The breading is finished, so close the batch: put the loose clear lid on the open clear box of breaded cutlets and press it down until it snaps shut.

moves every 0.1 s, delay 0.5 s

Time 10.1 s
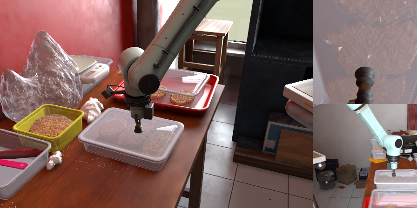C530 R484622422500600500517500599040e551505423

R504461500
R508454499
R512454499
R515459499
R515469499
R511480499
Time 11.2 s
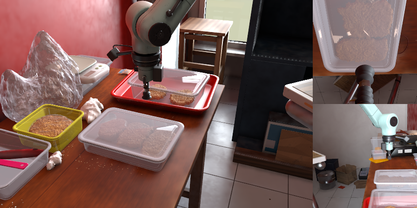C530 R491593422500600500517500599040e562480423

hold
hold
hold
hold
hold
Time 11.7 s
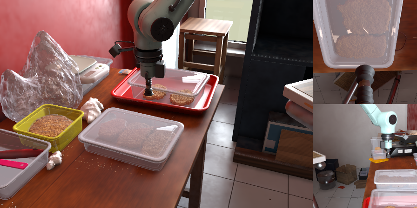C530 R491592422500600500517500599040e562479424

hold
hold
hold
hold
hold
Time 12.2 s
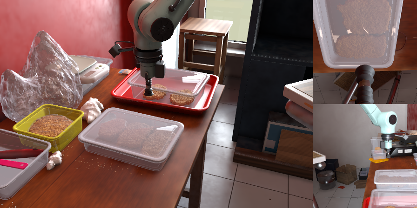C530 R491592422500600500517500599040e562479424

done
